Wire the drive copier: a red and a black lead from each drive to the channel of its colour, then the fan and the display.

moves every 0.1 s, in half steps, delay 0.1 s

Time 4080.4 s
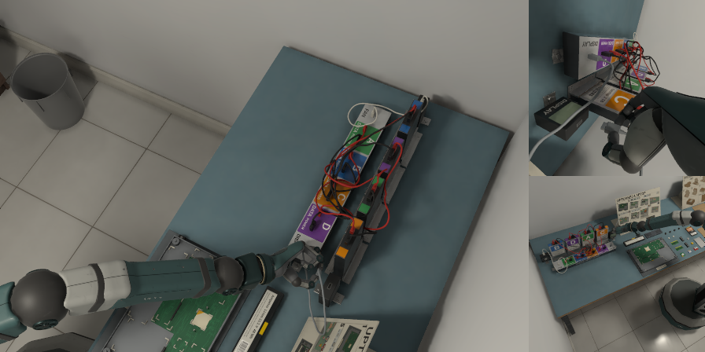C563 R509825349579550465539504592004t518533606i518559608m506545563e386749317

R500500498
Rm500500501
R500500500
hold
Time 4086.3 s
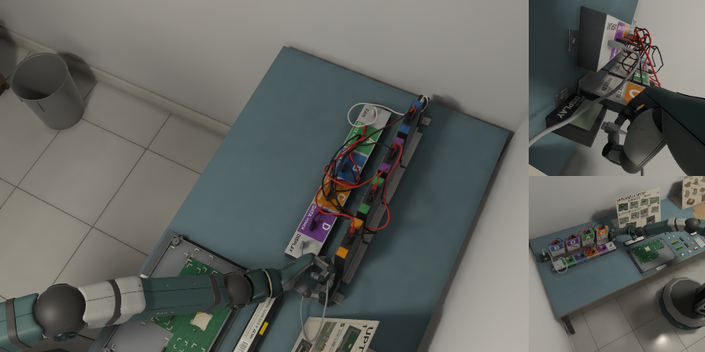C563 R514835346583545466542492590004t518533606i518560609m506545564e388765316

hold
R500502500
R500504500
hold
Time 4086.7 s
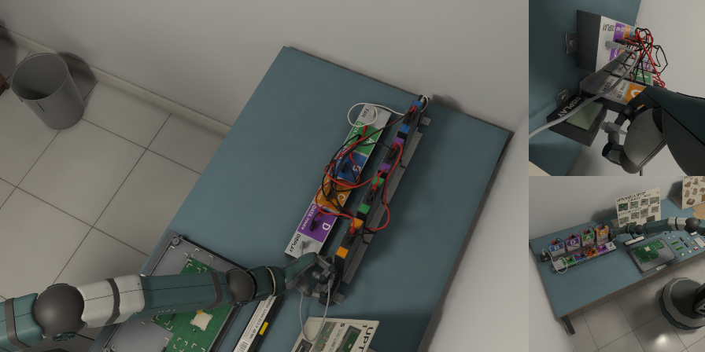C563 R514835346580548465543495590004t518533606i518560609m506545564e388765316

hold
hold
R500500500
R500502500
R500504500t501503499
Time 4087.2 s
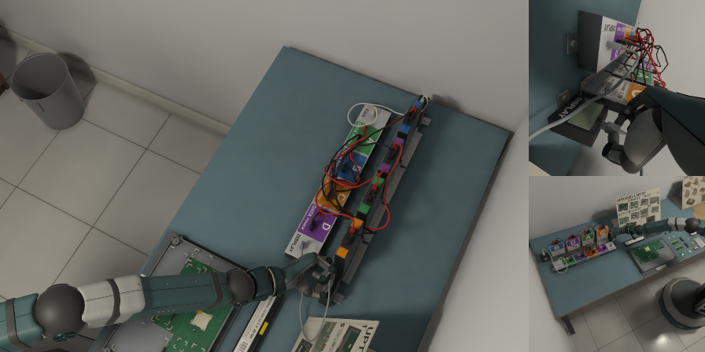C563 R514836346580548465543495590004t518533606i518560609m506545564e388766316

hold
Rm500500501
R502504500t500503499
R502504502
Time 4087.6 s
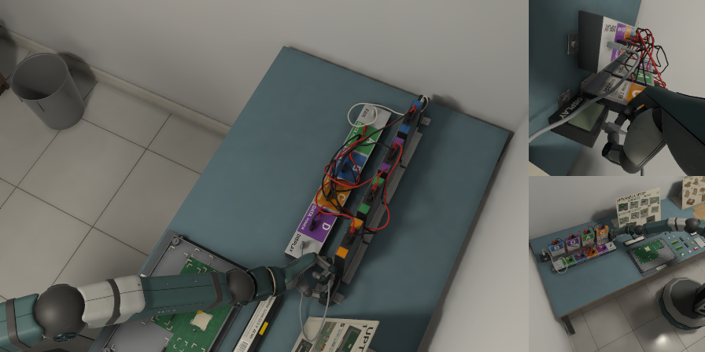C563 R514836347580548465543495590004t518533606i518559608m506545564e388767316

hold
R498504500t501504498i501494497
Rt501505498m500500499
R498504498t501506497i501493496
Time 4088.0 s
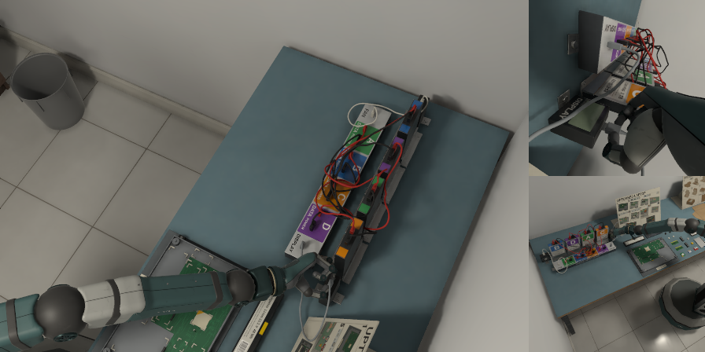C563 R514836347580548465542494590004t518533606i518559608m506545565e388766316

Rt501507497m500500498
R500504498i501492496
R502504500i502492496
hold
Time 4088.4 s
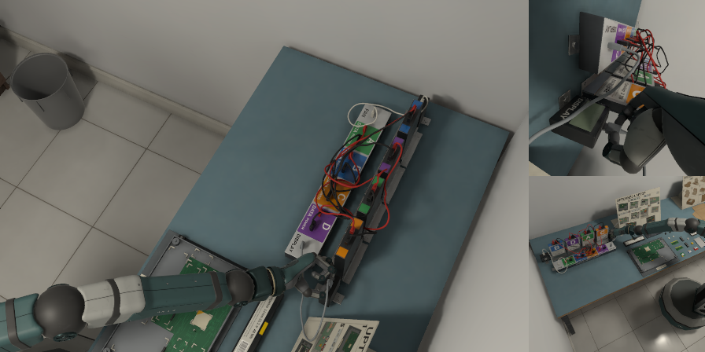C563 R514836347580548465543494590004t518533606i518559608m506545563e388766316

hold
hold
hold
hold
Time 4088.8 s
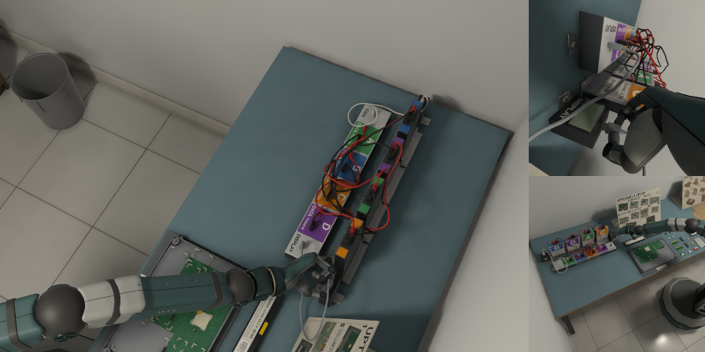C563 R514836347580548465542494590004t518533606i519559608m506545563e388767316

hold
R500502498
R500498498
R500496498
R500494500t501506497
Rt501504498i500495497
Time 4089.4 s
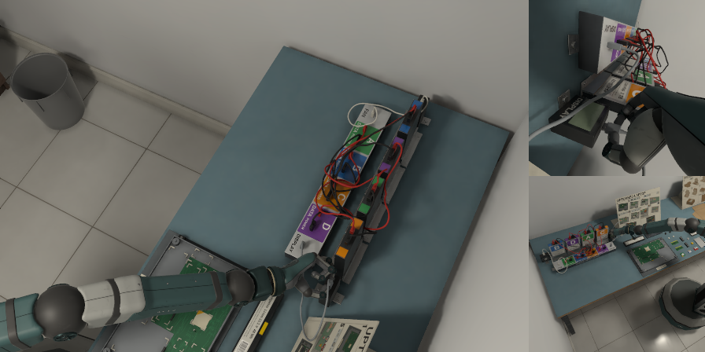C563 R514836346580548465543495590004t518533606i519559608m506545563e388765316

Rt501503499i500496498m500500501
hold
Rm500500502
hold
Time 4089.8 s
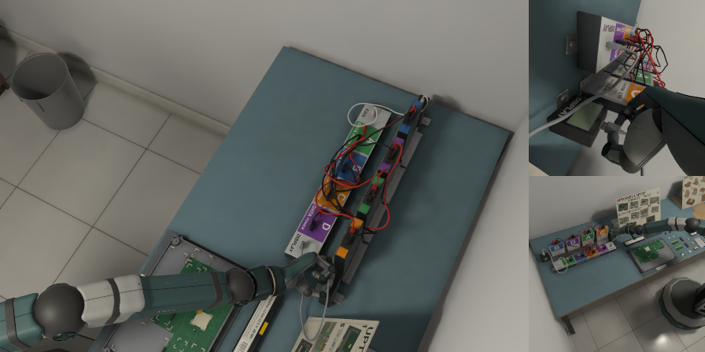C563 R514835347580548465542495590004t519533607i518559608m506545563e388765316

hold
R500498500500500502500
R500496500500500506500
R500496500500500506500
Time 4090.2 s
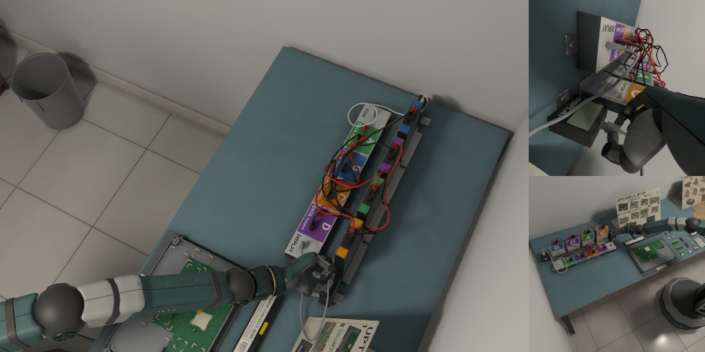C563 R514835347579550465543495590004t519533607i518559608m506545565e388765316

R500498500500500504500
R500502500
R500504500500500502500
hold
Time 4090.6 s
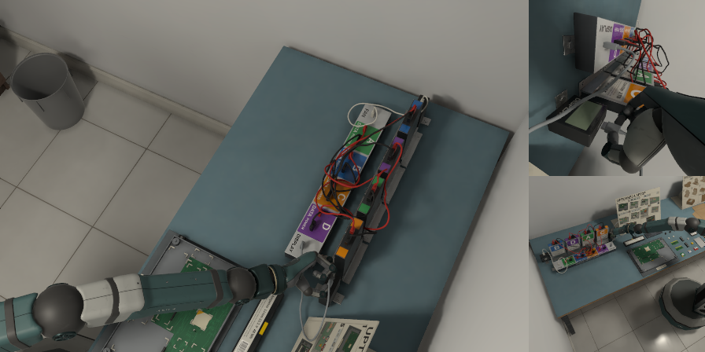C563 R514835347578551465543497590004t519533607i518559608m506545565e388765316

R500502500
hold
hold
hold
R500498498
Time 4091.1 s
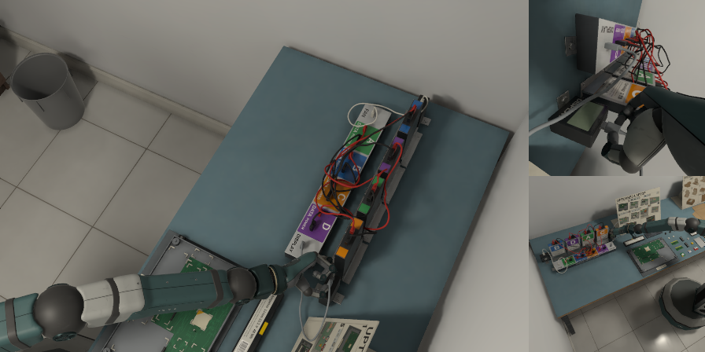C563 R514836347578551465543497590004t519533607i518559608m506545565e388765316

R500496498498500500500
R500496498
hold
hold
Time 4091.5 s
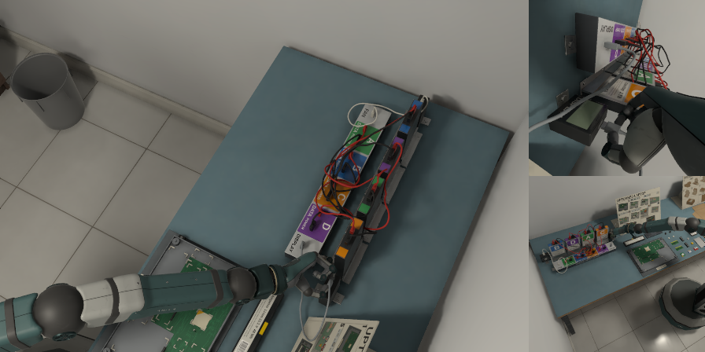C563 R514835346578551464543497590004t519533607i518559608m506545565e388765316

R500502500
R500504500
R500504500
hold
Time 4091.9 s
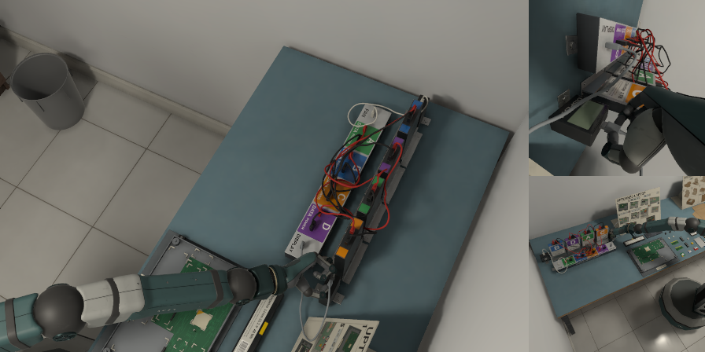C563 R514835346578551464543497590004t519533607i518559608m506545565e388765316

hold
R500498500
R500496500
hold
R500498498
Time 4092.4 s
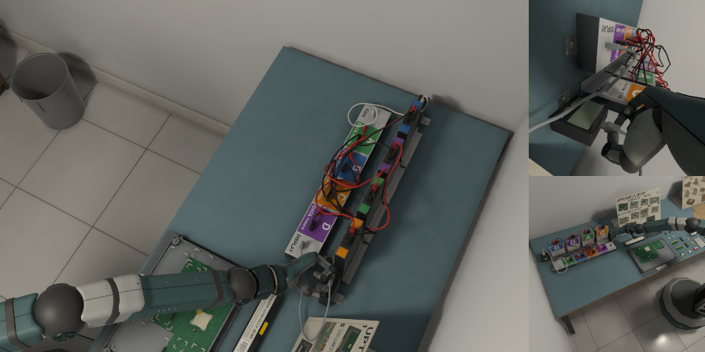C563 R514835346578551464543497590004t519533607i518559608m506545565e388765316

hold
R500502500
R500504500
hold
hold
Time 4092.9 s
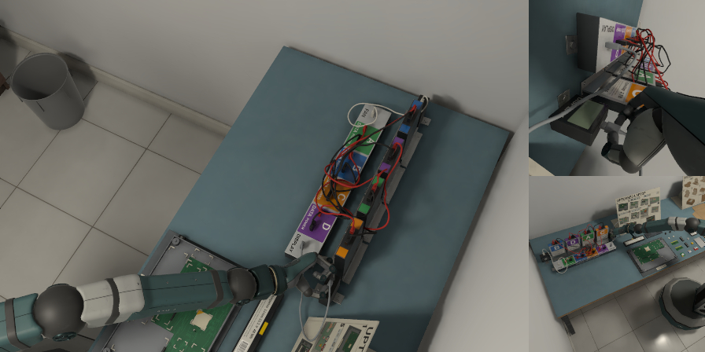C563 R514835346578551464543497590004t519533607i518559608m506545565e388765316

R500502500
hold
R502504500
R502504500
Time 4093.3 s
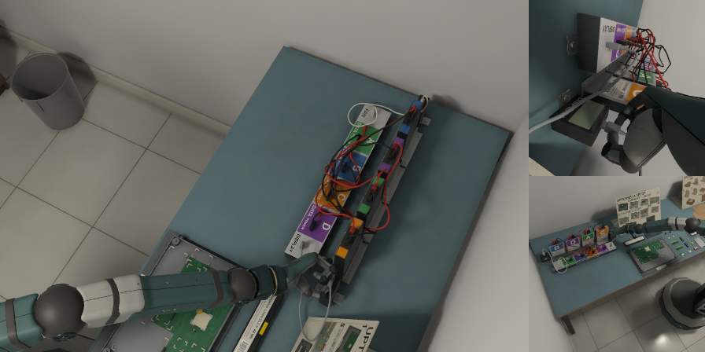C563 R514836346578551464543497590004t519533607i518559608m506545565e388766316

hold
Rt500504498i501495498
R502504500t500505498i501494497m500500499
R500504502
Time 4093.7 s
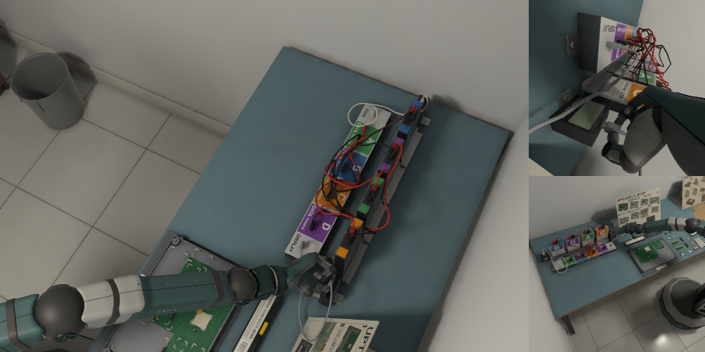C563 R515836346578551464543497590004t519533606i518559608m506545565e388767316

Rt500506497i501493496
R498504500t500507497i501492496m500500499
R498504498
R500504496
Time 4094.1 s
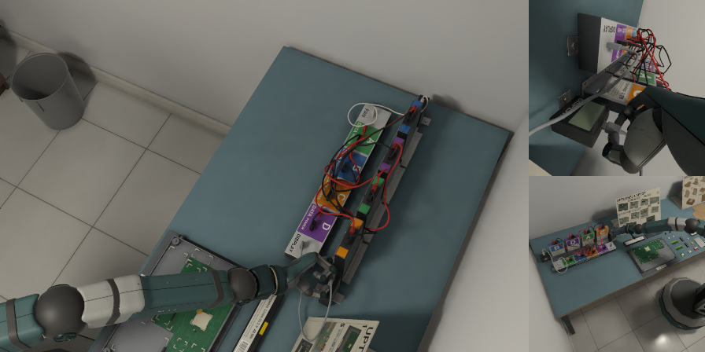C563 R514836347578551464543497590004t518533606i518559608m506545563e388766316

Rt501507497
R502502500
hold
R500504500
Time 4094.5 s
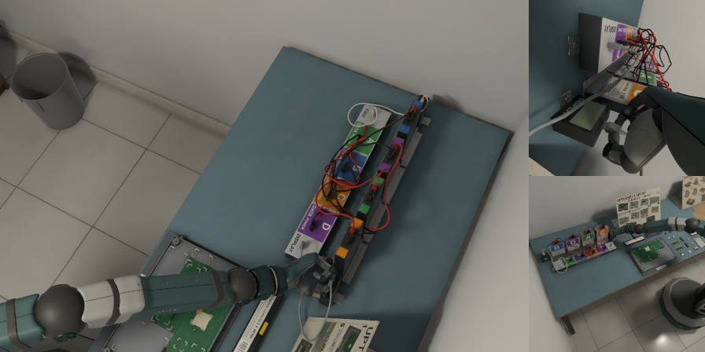C563 R515836346578551464543497590004t518533606i518559608m506545563e388767316

hold
hold
hold
hold
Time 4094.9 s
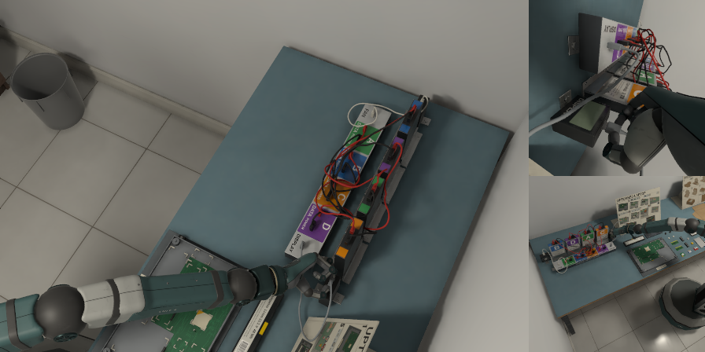C563 R514836346578551464543497590004t518533606i518559608m506545563e388767316

R502504498t501508496i502491495
R502504498502500500500t501510495i502490494
R500504500i502489494
R498504500502500498500
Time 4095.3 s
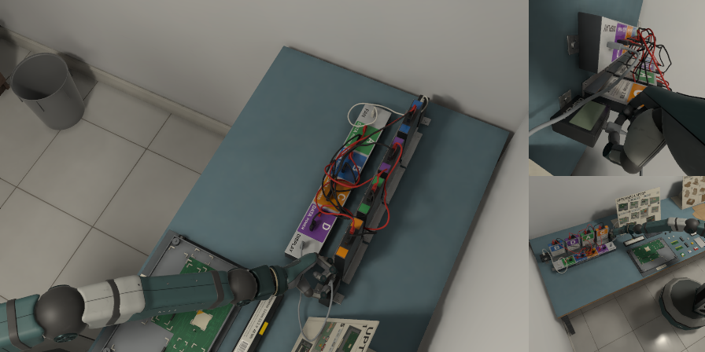C563 R515836346578551465543497590003t517533606i518559608m506545563e388767316

R496506500
hold
R498506498502500500500
R500506496502502500500
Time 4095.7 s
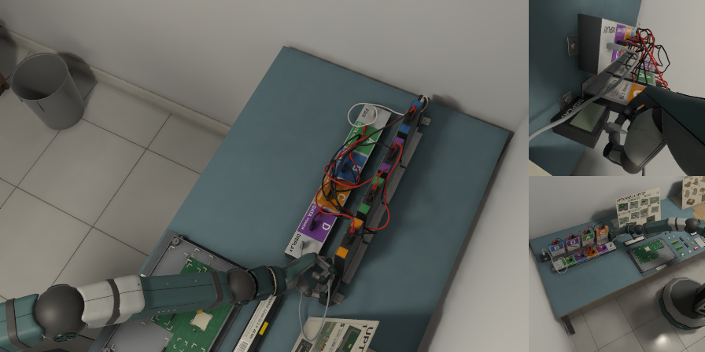C563 R514836346579551465543495590003t517533606i518560608m506545563e388766316

hold
R500506498500500500500
hold
R500506500500500500500
R500506498
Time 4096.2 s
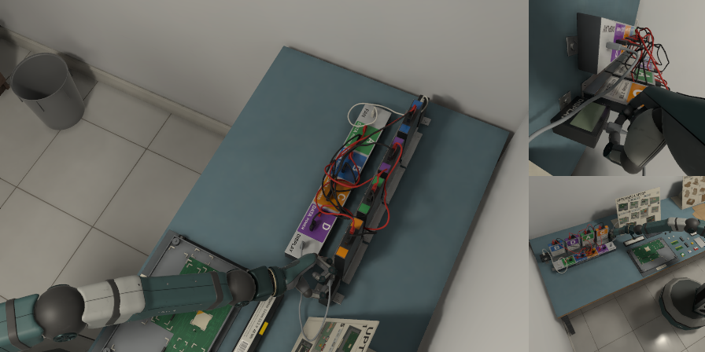C563 R514836346579551465544494590003t517534606i518560608m506545563e388766316

hold
hold
hold
R498506500t503509496
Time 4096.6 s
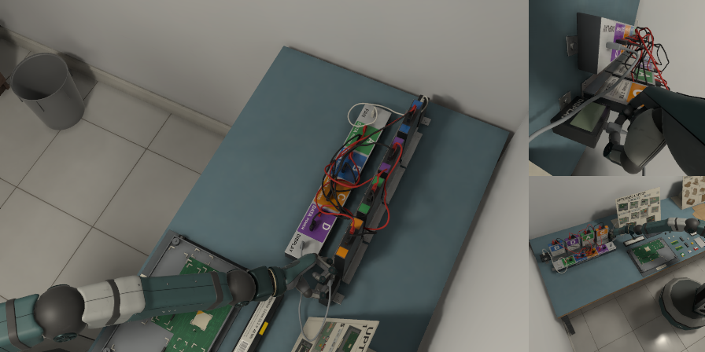C563 R514836346579551465544494590003t517534606i518560608m506545563e388766316

hold
R500506498500500500500t503512495i503487493
R502508498i503487492
Rt502512494
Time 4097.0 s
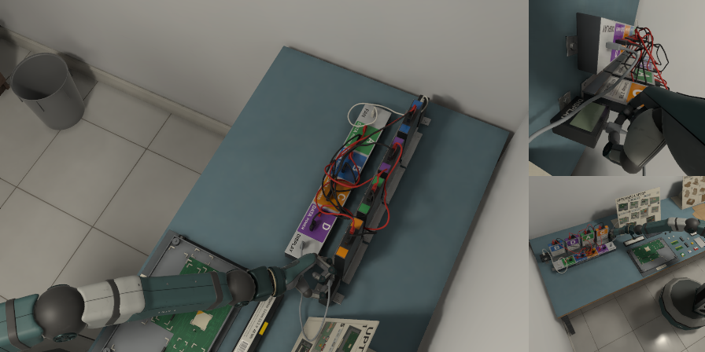C563 R514836346579551465544493590003t518534606i521560609m506545563e388767316

R500510498i500486491
R498510500500500500500
R496512498
hold
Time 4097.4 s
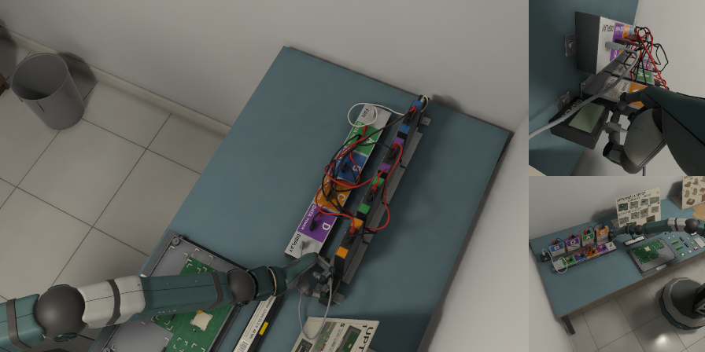C563 R514836347579550465544493590003t517534606i528559609m506545563e388767316

R498512492500502502500t504512494i493485490
R498514492
R500512494500500500500
Rt506512494i498485491
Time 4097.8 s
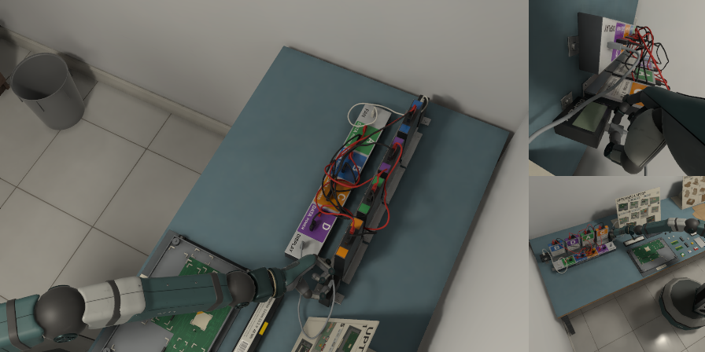C563 R514837346579551465544492589003t517534606i522559608m506545563e388767316

R502508500
R500506502i500486492
hold
Ri503488493
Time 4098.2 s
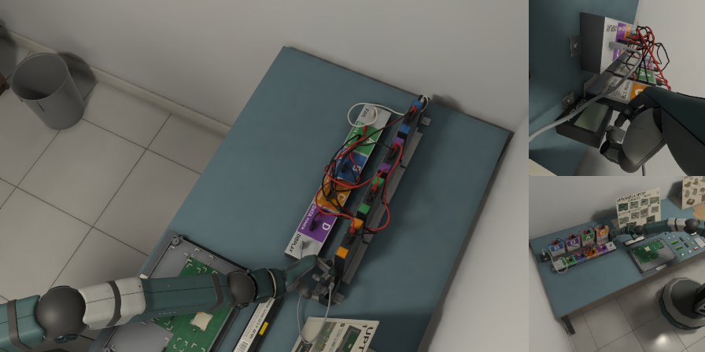C563 R514838346579551465544492589004t522533607i518559608m506545563e388768316

hold
R498498500
R494488498i500486492
R490474502t501512494i499487492
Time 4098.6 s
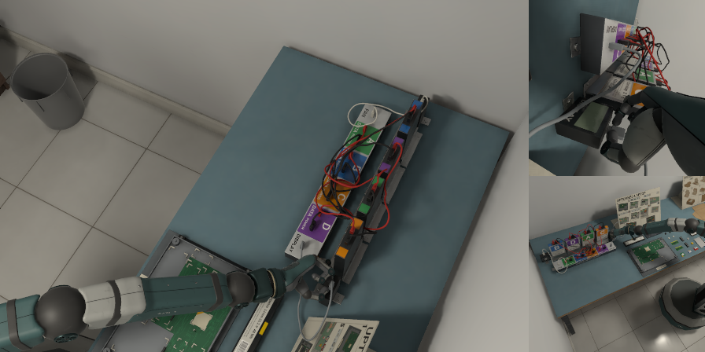C563 R514837346579551465544492589003t521533607i521559608m506545563e388765316

R482462505500498500500t501508496i499491495m500501499
R472458513t499506497i501494497
R459454521502496502500i498494496
R449450526502496502500t499507496
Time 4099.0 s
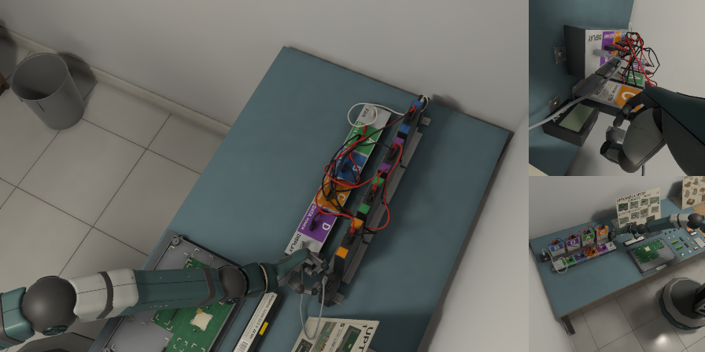C563 R508829349579551467543492590004t521533607i519559608m506546562e386751317

R439448532502494502500t499509496i500492496
R433452536502494502500t500510495i501491495
R427454535504494502500t500511494i501490494
R439464526502494502500t500513493i502489494
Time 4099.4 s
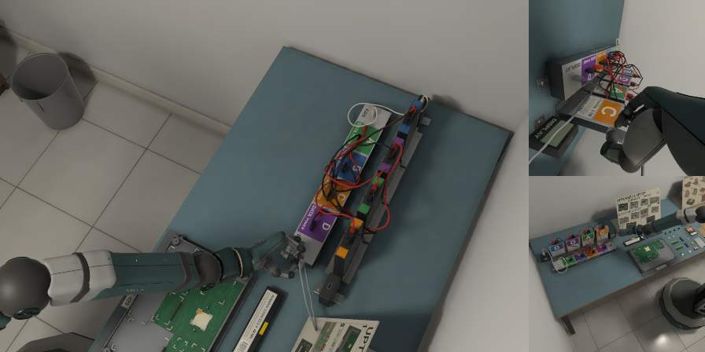C563 R493818356580553472538490592004t521533607i518559608m506546562e380732320

R468482513t500514492i503488493
Rt500513493i502489494
R502502500t500511494i502490494
Rt499507496i498493496
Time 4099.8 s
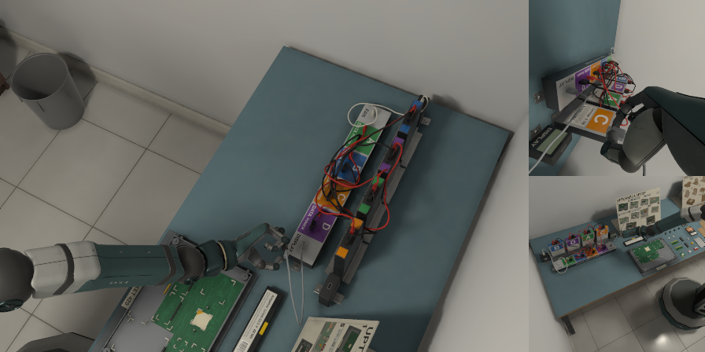C563 R489816358580553473537491592004t521533607i519559608m506546562e378728320

Ri500494497
hold
R494494496500500502500t499507496
R486482491498500508500
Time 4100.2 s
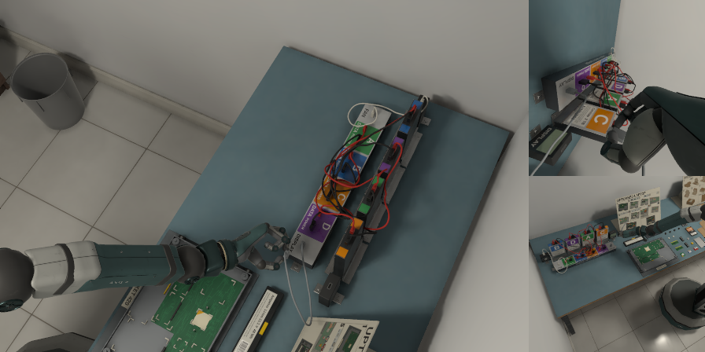C563 R489816358580554473537491592004t520533607i518559608m506546562e377727320

R475472483493500514500
R465470477489500518500
R457482470485498521500
R451498468481496525500t499508496i501493496m500499500
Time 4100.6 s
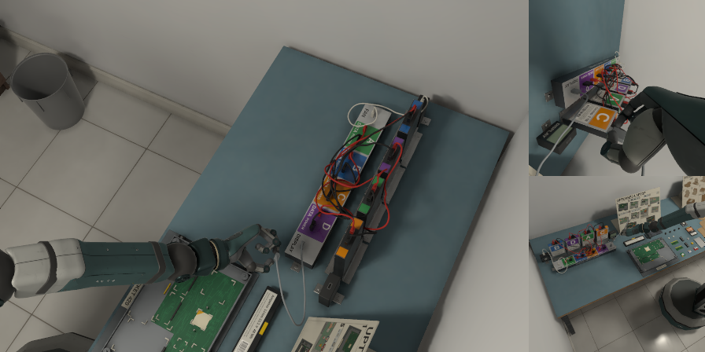C563 R482811353573561469537502593004t520533607i518559609m506546562e372718318

R463506475485498519500t499510495i502491495
Rt499511494i502490494
Rt499509495i501492495
R502502500500500502500t499507497i501494497
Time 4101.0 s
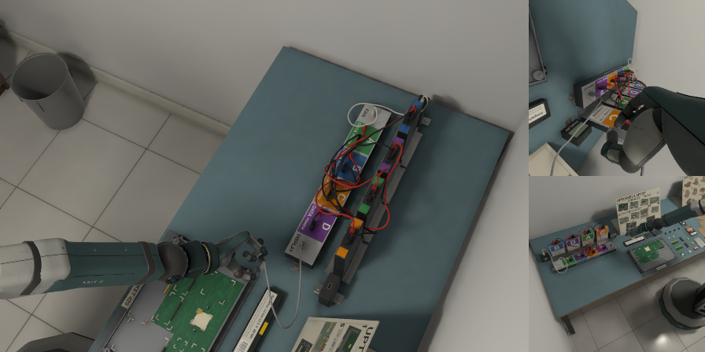C563 R477812350568565466535511593004t520533607i518559608m506545562e370714316

R500500500
hold
Rt499507496
hold
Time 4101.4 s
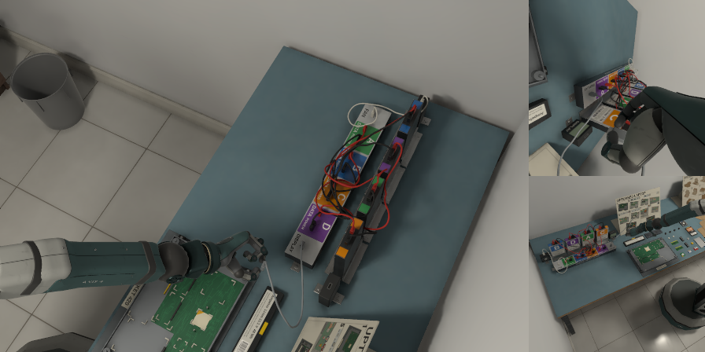C563 R477812350568565466535512593004t519533607i518559609m506545562e370714316

B500500501
B500500510
B500500526
R498500502 B500500543
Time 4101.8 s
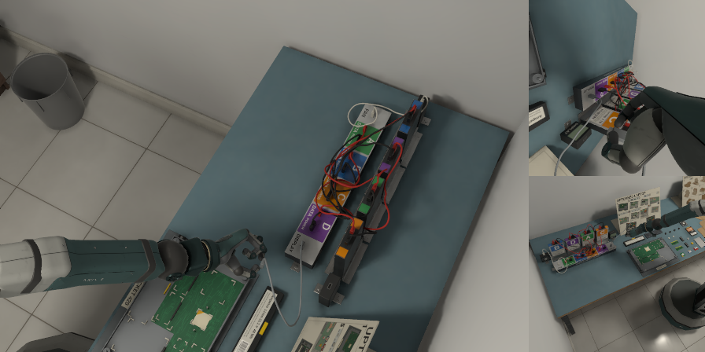C563 R475812356569565468532511594004t519533607i518559609m506545562e369714319

B500500556
R498500502 B500500565
B500500570
B500500571
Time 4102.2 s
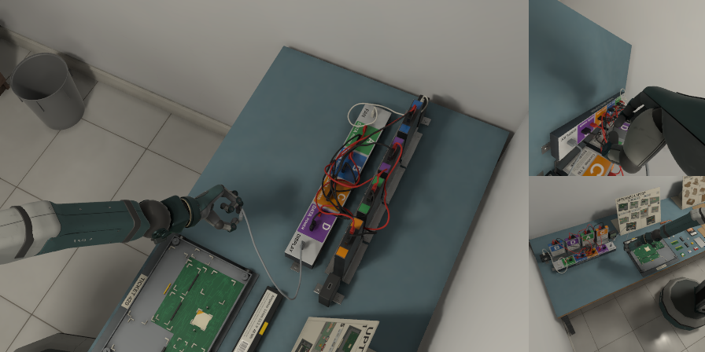C563 R459812389574565482514511598004t519533607i518559609m506545562e362714333

B500500568
B500500562
B500500551
B500500537
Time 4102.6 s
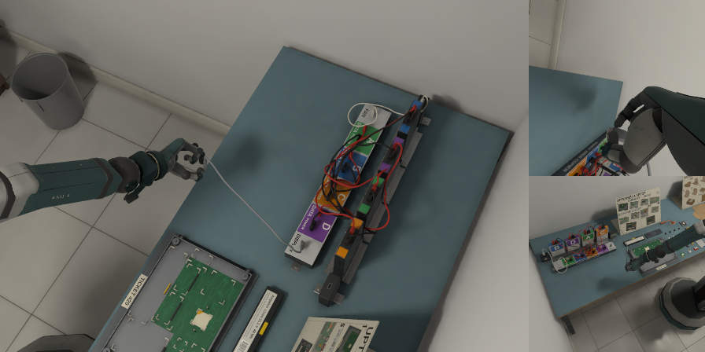C563 R438812418576565495496511599004t519533607i518559609m506545562e353714345

R503498499 B500500520
hold
R504500497
hold
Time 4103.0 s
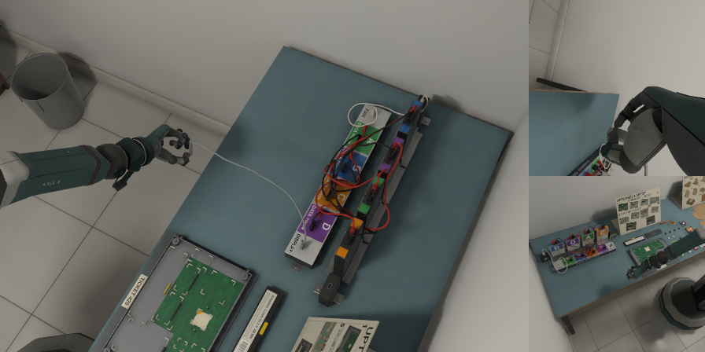C563 R433812423576565498493512599004t519533607i518559609m506545562e351714347

hold
hold
hold
hold
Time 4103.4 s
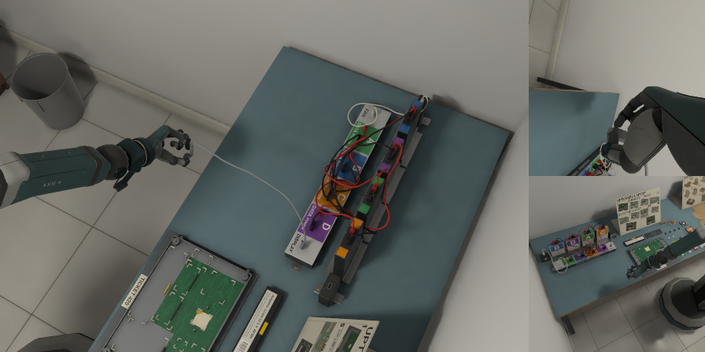C563 R434812423576565498493512599004t519533607i518559609m506545562e351714347

R510498485500504500500
R521494468500506500500
R532492451502510501500
R539490437502512501500
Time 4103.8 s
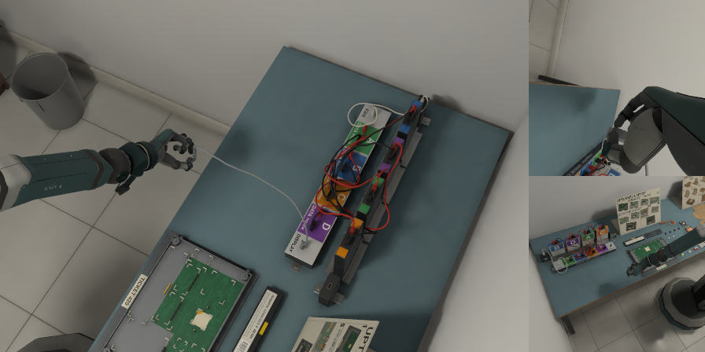C563 R437811416576565495497511599004t519533607i518559609m506545562e353713345

R548488423500516500500
R555488409500518500500
R558490404500518500500
R559494402500518500500
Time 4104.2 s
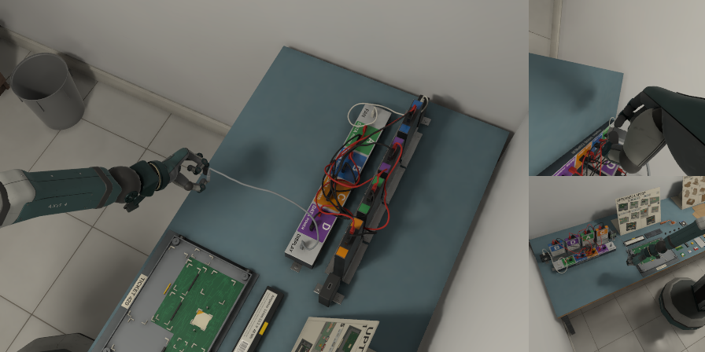C563 R448809399574565486509511599004t519533607i518559609m506545562e356710337

R559496402500520500500
R559500402500520500500
R559504402500518500500
R561506403498518499500
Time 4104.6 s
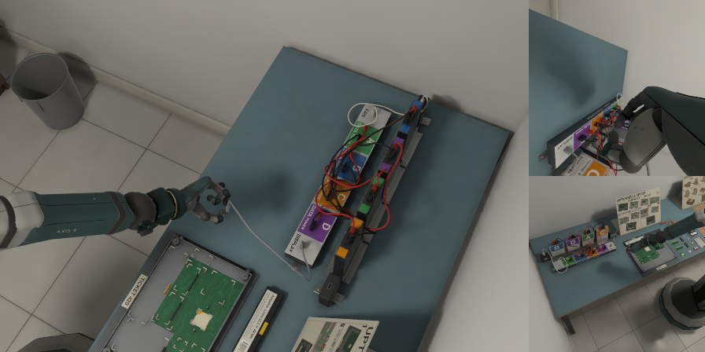C563 R460809378572566476523510597004t519533607i518559609m506545562e361710330

R561508403498518499500
R559510402498518499500
R557512401498516499500
R552512407498516499500
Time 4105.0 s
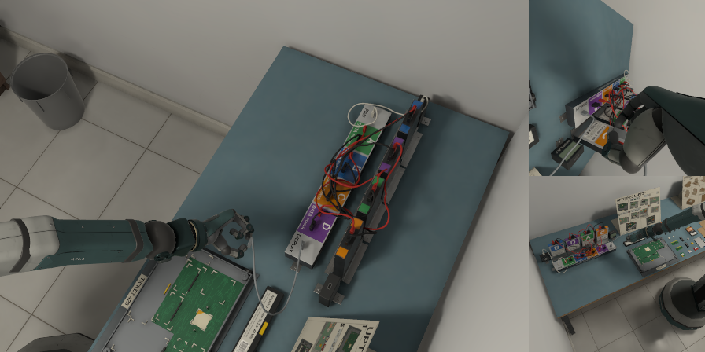C563 R472811357568565467535511593004t519533607i518559609m506545562e367713323

R533508440
R512502477t499507496
hold
hold
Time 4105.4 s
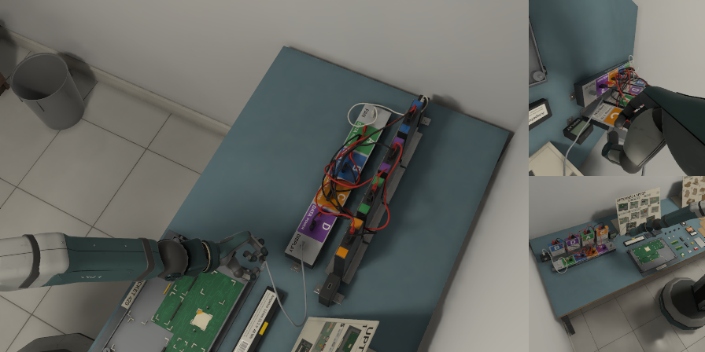C563 R476812350567565464539512592004t518533607i518559609m506545562e369715320

R501500498500500500500
hold
B500500504
B500500515
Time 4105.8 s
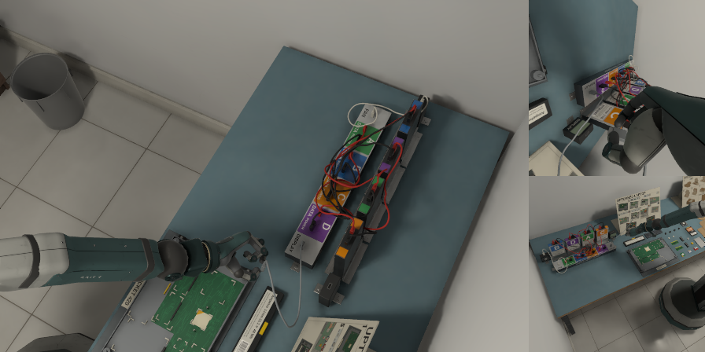C563 R476812350567565464538512592004t518533607i518559609m506545562e369715320

B500500531
R498500504 B500500547
B500500559
R499500502 B500500567
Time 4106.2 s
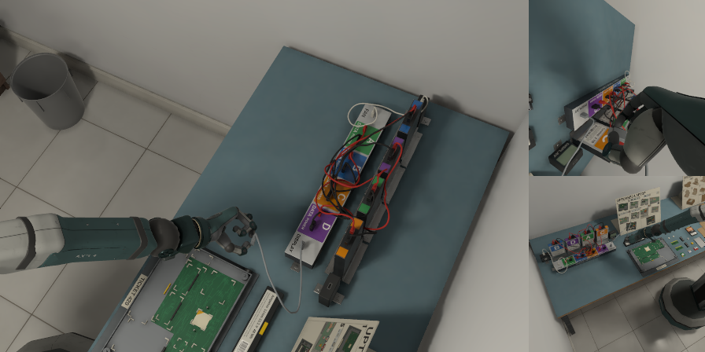C563 R467812373571565473526511596004t518533607i518559609m506545562e364715330

B500500571
B500500571
B500500566
B500500558
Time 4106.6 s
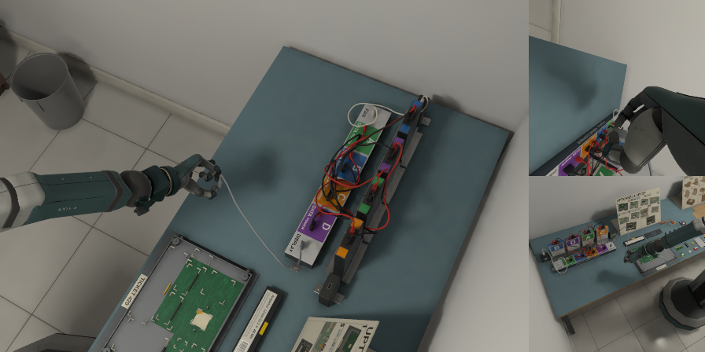C563 R446812408575565488506511599004t518533607i518559609m506545562e354715344

B500500547
B500500533
R502500499 B500500516
R503500498
